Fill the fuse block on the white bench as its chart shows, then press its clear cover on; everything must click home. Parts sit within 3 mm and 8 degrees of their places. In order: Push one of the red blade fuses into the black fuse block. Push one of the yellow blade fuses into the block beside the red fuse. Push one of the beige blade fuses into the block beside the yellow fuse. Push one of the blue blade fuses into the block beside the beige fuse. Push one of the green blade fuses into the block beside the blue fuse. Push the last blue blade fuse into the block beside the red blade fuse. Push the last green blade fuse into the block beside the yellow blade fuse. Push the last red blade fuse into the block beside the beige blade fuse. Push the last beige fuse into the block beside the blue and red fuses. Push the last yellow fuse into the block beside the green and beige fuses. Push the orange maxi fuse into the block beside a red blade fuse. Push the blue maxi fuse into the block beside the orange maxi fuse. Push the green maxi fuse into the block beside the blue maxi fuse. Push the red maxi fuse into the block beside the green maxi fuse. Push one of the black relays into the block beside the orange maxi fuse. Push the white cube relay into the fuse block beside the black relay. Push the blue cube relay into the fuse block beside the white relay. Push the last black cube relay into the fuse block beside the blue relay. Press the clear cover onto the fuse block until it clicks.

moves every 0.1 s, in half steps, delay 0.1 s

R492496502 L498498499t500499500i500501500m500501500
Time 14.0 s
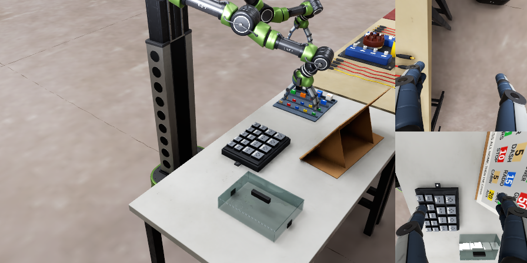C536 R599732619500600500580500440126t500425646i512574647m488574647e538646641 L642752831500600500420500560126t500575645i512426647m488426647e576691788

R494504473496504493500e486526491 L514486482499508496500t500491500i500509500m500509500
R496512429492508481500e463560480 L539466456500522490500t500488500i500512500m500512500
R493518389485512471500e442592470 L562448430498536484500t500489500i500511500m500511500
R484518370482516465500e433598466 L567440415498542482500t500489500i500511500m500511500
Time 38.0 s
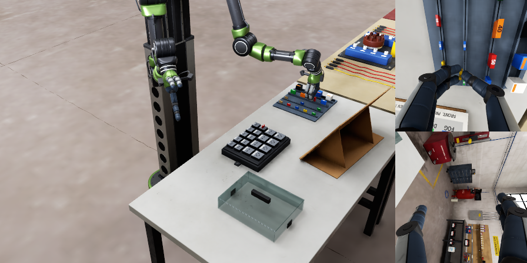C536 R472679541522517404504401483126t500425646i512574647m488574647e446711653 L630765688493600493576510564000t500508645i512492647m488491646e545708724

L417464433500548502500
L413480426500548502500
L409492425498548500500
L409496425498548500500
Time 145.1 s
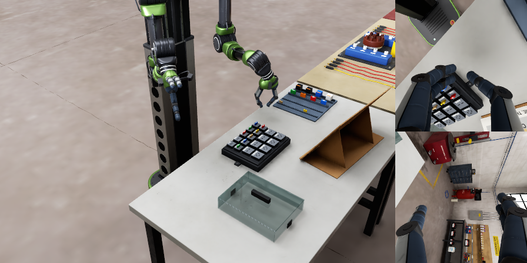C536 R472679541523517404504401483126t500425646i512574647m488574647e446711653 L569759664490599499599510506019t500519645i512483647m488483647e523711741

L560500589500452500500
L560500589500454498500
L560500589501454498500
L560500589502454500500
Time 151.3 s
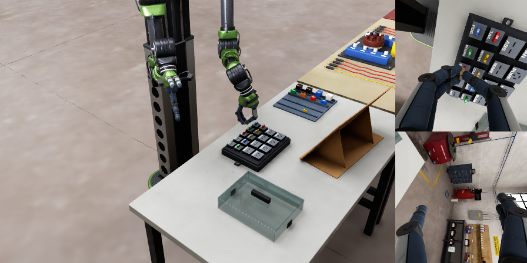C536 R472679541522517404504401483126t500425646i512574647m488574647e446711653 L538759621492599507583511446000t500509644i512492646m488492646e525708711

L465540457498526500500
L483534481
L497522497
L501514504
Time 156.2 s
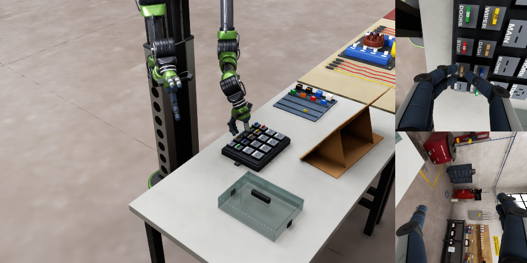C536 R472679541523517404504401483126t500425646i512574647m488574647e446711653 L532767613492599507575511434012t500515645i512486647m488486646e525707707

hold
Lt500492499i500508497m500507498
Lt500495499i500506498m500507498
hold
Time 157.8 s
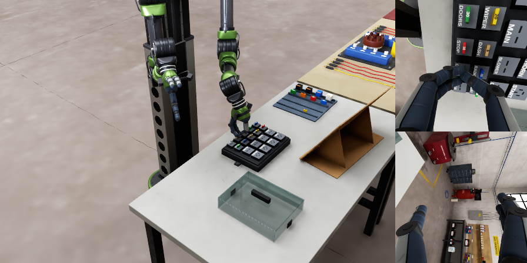C536 R472679541523517404504401483126t500425646i512574647m488574647e446711653 L532768613493600506575509434000t500507644i512497642m488497643e524707707

Lt500494498
Lt500492497i500502499m500502500
Lt500491496
hold
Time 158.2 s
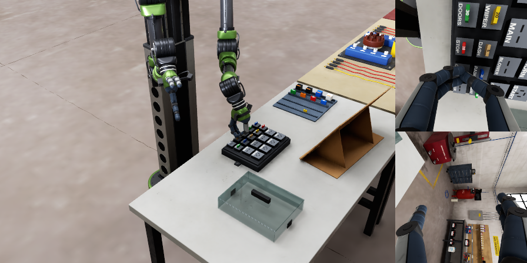C536 R472679541523517404504401483126t500425646i512574647m488574647e446711653 L532769613493600506575509434000t500506644i512497642m488497643e524707707

Lt500499500i500502499m500502500
L499510506t500501500i500501500m500501500
L499504504500500500500t500502500i500499500m500499500
L501500504t500503500i500498500m500498500
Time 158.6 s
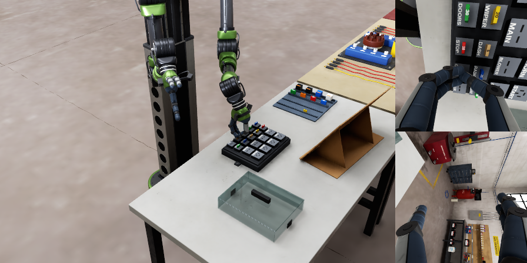C536 R472679541523517404504401483126t500425646i512574647m488574647e446711653 L532769613493600506575509434000t500505643i512497642m488497643e524707707

L501490504t500504501i500496501m500496501
L510466510500494500500t500504501i500495501m500495501
L523442519500486500500t500509501i500491502m500490502
L550444538500474500500t500509501i500491503m500490503
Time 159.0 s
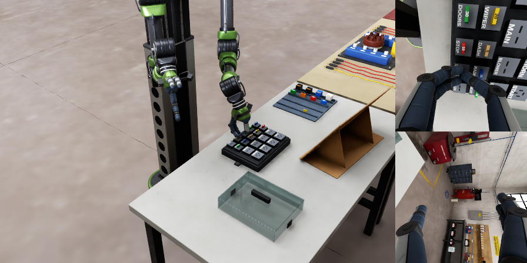C536 R472679541523517404504401483126t500425646i512574647m488574647e446711653 L533766613493600506576509435000t500510644i512493643m488493643e525707708

L573460557500464500500t500507501i500492503m500492503
L590482570500456500500t500504501i500494502m500495502
L597490574500452500500m500497501
L599496574502452500500
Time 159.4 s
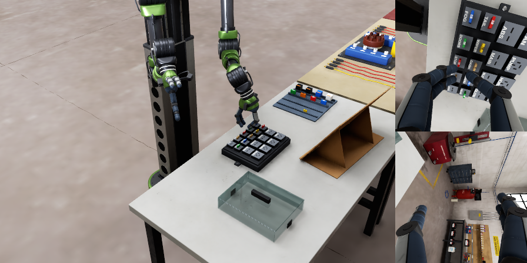C536 R472679541523517404504401483126t500425646i512574647m488574647e446711653 L545759622491600504588509453017t500518645i512484646m488484646e527709715

L599498574502452500500
L597500574502454500500
L598500576502454500500
L597500574500454500500
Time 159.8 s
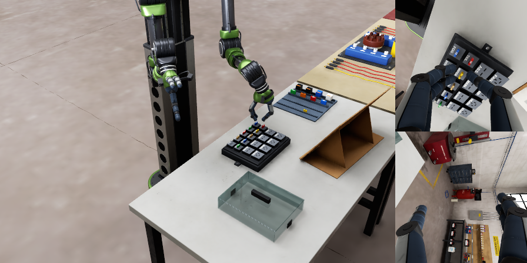C536 R472679541523517404504401483126t500425646i512574647m488574647e446711653 L560759633490599502597510476019t500519646i512483646m488483647e529710720

L598500576502452500500
L597500574501452498500
L597498574501452498500
L599498574500454498500
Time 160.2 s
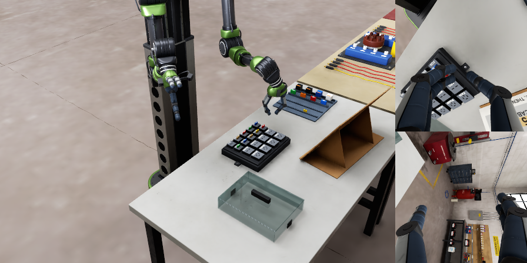C536 R472679541523517404504401483126t500425646i512574647m488574647e446711653 L577759646489599499599511504019t500519646i512482646m488483647e530710724

L597500574500454500500
L597500574500454500500
L597500574502454500500
L597498574502452500500
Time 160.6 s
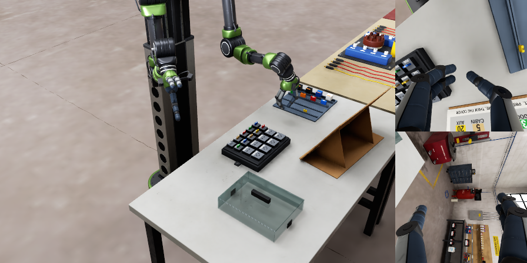C536 R472679541523517404504401483126t500425646i512574647m488574647e446711653 L596759660490599496593511535019t500519646i512482646m488483647e534710725

L597502574502452500500
L597508572502452500500
L592518571501454498500
L578536562500458498500
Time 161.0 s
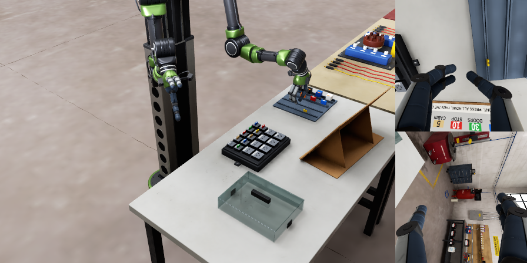C536 R472679541523517404504401483126t500425646i512574647m488574647e446711653 L613760672491599494579511560019t500519646i512482646m488483647e541709723

L560552548500462498500
L535552529500474500500
L515540513
L503524505
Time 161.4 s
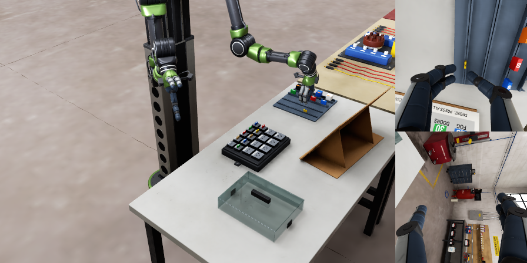C536 R472679541523517404504401483126t500425646i512574647m488574647e446711653 L623767679492599492566511574019t500519646i512482646m488483647e545708722

L498512500
L498504500
L498502500
hold
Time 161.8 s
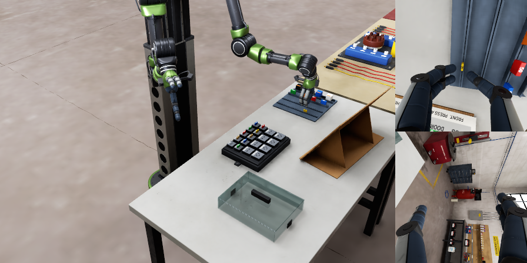C536 R472679541523517404504401483126t500425646i512574647m488574647e446711653 L623771680493599492565511575019t500519646i512482646m488483647e546708721

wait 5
L498498500
hold
hold
L499520502t500498499i500501500m500501500
L499540502500500498500t500494498i500503499m500504499
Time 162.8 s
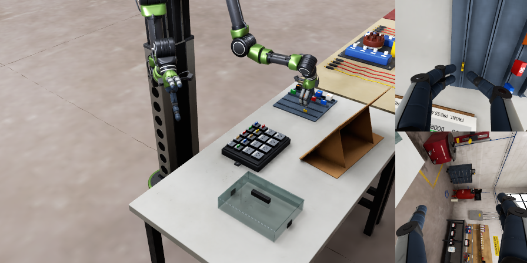C536 R472679541523517404504401483126t500425646i512574647m488574647e446711653 L623771680493599492565511575019t500519646i512482646m488483647e546708721

L499548502t500498500i500501500m500501500
L500542500t500496499i500503499m500503499
L500528500t500502501i500500501m500499501
L500516500
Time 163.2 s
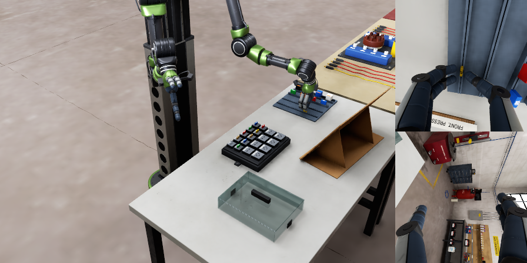C536 R472679541523517404504401483126t500425646i512574647m488574647e446711653 L623778680493599492565510575013t500515645i512484646m488485646e546708721

L499506502
hold
L499500502
hold
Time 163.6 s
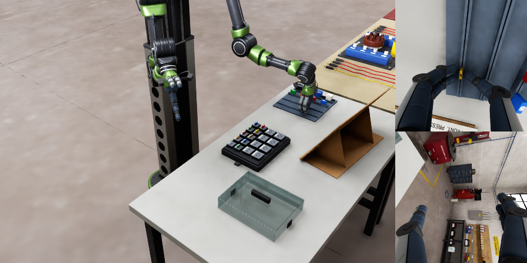C536 R472679541523517404504401483126t500425646i512574647m488574647e446711653 L623780680494599492565510575015t500517645i512484647m488484647e546708721

hold
L498500500500498500500
hold
L500500500500498502500
L500498502
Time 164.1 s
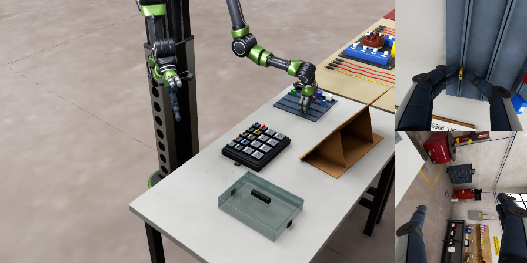C536 R472679541523517404504401483126t500425646i512574647m488574647e446711653 L623780680494599492565510576015t500517645i512484647m488484647e546708721

hold
hold
hold
Lt500495500i500505500m500506500
hold
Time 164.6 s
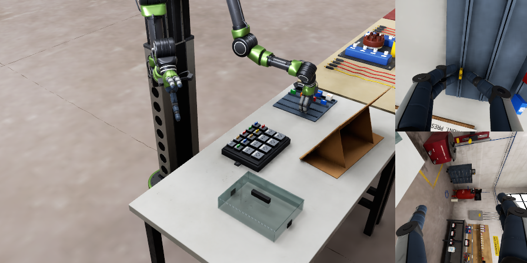C536 R472679541523517404504401483126t500425646i512574647m488574647e446711653 L624780680493599492564511576015t500517645i512484647m488484647e547707720

Lt500495500i500505500m500506499
Lt500495500i500506500m500507499
Lt500495500i500506500
Lt500497500i500506500m500505500
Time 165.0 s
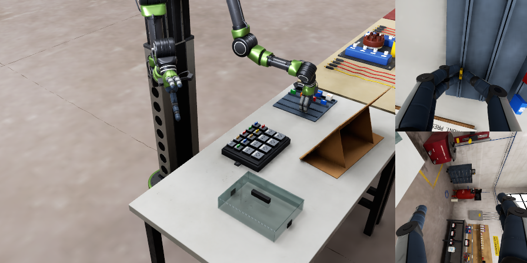C536 R472679541523517404504401483126t500425646i512574647m488574647e446711653 L624780680493599492564511576002t500510646i512490647m488491647e547707720

Lt500497499i500503499m500502499
Lt500492496i500506497m500506497
Lt500487493i500509495m500509495
Li500510495m500510495
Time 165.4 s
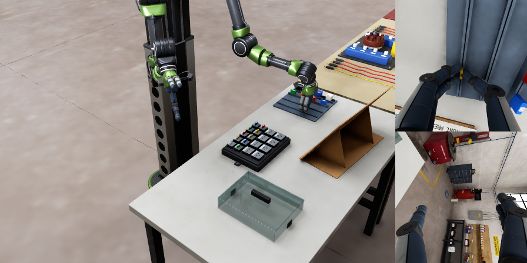C536 R472679541523517404504401483126t500425646i512574647m488574647e446711653 L624780680493599492564511576000t500509645i512492647m488492647e547707720

L498480500500504500500t500487494i500511495m500511495
L498446500500508498500t500488495
L490414494500518498500
L476396485500530500500
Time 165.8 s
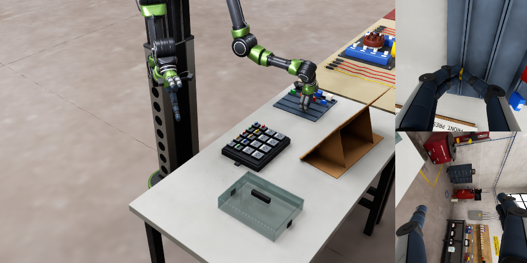C536 R472679541523517404504401483126t500425646i512574647m488574647e446711653 L624775679493599492566510574000t500509645i512492647m488492646e545708721

L454402468500538500500
L429426449500542500500
L409454433500544500500
L397478425500544502500
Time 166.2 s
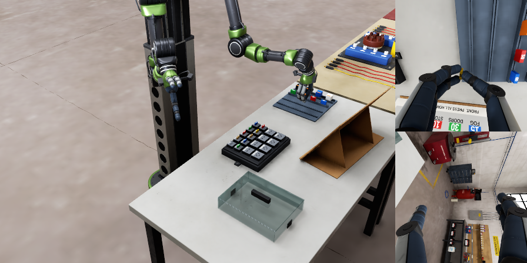C536 R472679541522517404504401483126t500425646i512574647m488574647e446711653 L615760673492600494581510558000t500509645i512492647m488492646e539709723

L394490422500544502500
L394496422500544500500
L396498421498544500500
L396500421498544500500
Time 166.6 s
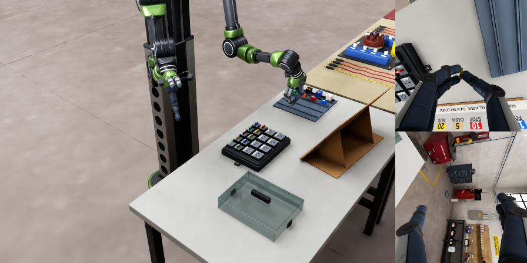C536 R472679541522517404504401483126t500425646i512574647m488574647e446711653 L599758661491600497592510538000t500509645i512492647m488492646e535710724

L394500424499544502500
L394498422499544502500
L394498422499544502500
L394498422498544500500
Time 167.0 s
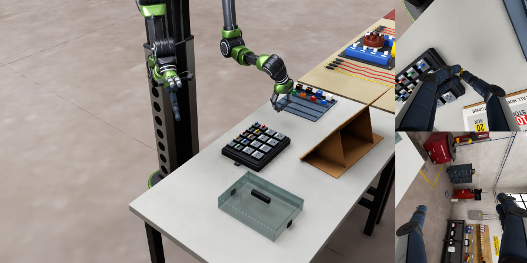C536 R472679541522517404504401483126t500425646i512574647m488574647e446711653 L579758646490600500599510509000t500509645i512492647m488492646e531710722

L394500422498544500500
L394500424498542500500
L396498421499542502500
L394500424500544502500
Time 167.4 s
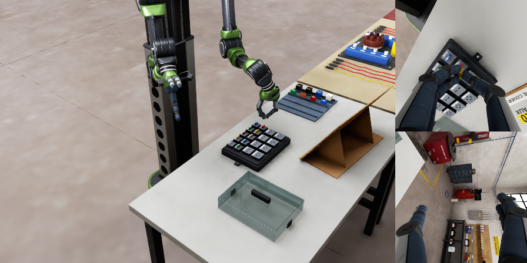C536 R472679541522517404504401483126t500425646i512574647m488574647e446711653 L561758632491600502598509483000t500509645i512492647m488492646e529709717

L396498421500544502500
L394500424498544500500
L394500424498544500500
L394504424498544500500
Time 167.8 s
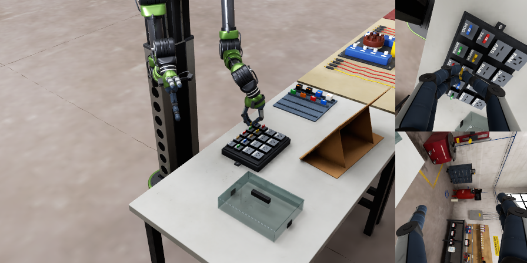C536 R472679541522517404504401483126t500425646i512574647m488574647e446711653 L543758618491600505590510458000t500509645i512492647m488492646e526707708

L403514428499542502500
L416530439499536502500
L439540459499528502500
L466540479
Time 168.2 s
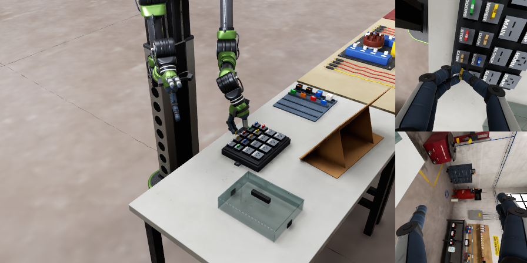C536 R472679541522517404504401483126t500425646i512574647m488574647e446711653 L528761607492599507579510440000t500509645i512492647m488492646e523704700

L488528494
L499518502
L501508504
hold
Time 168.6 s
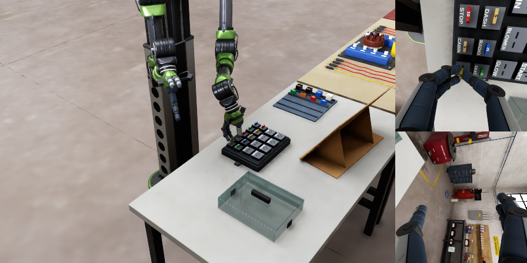C536 R472679541523517404504401483126t500425646i512574647m488574647e446711653 L524767604492599507575511434000t500509645i512492647m488492646e522703698

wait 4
L500498502
hold
L500502502
L502506501502500500500
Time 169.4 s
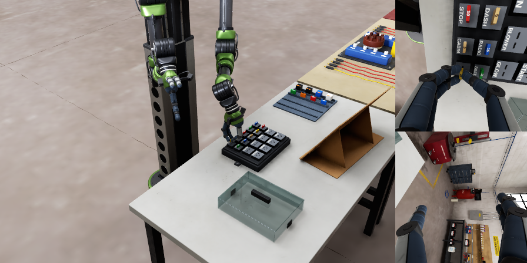C536 R472679541523517404504401483126t500425646i512574647m488574647e446711653 L524767604492599507575510434000t500509645i512492647m488492646e522703698

L502506501
L502506501
L500506502
L499510504
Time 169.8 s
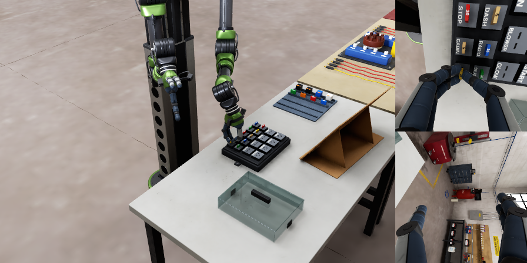C536 R472679541523517404504401483126t500425646i512574647m488574647e446711653 L524769603492599508575511434000t500509645i512492647m488492646e522703697

L499512504
L499516504
L499516506
L499518506
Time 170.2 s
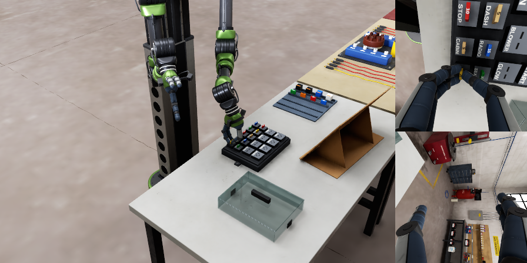C536 R472679541523517404504401483126t500425646i512574647m488574647e446711653 L524770603492599507575511434000t500508645i512492647m488492646e522703697

hold
hold
hold
L501508504t500492497i500508497m500508497
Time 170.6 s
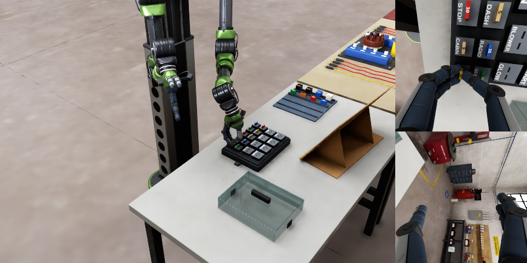C536 R472679541523517404504401483126t500425646i512574647m488574647e446711653 L524771603492599507575511434000t500508645i512492647m488492646e522703697

L501502504500500500500t500497499i500503499m500503499
L500500502t500501500i500499500m500499500
L500498502t500502500i500498500m500498500
L499496502t500504500i500497500m500497500
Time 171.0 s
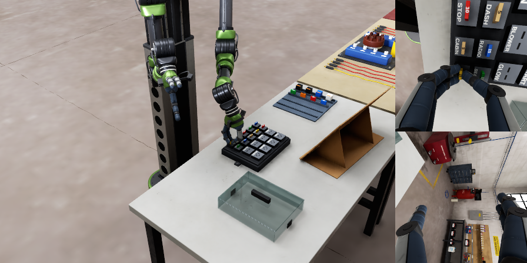C536 R472679541523517404504401483126t500425646i512574647m488574647e446711653 L524770603492599507575511434002t500509645i512490647m488490647e522703697

Lt500504500i500497499m500497499
L499494502
L501494504t500502500i500498500m500498500
L500494502
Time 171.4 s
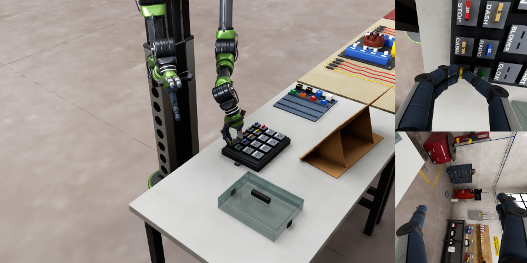C536 R472679541523517404504401483126t500425646i512574647m488574647e446711653 L524770603492599507575511434008t500513645i512487646m488487646e522703697

Lt500502501
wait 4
L501498504
hold
hold
L501498504
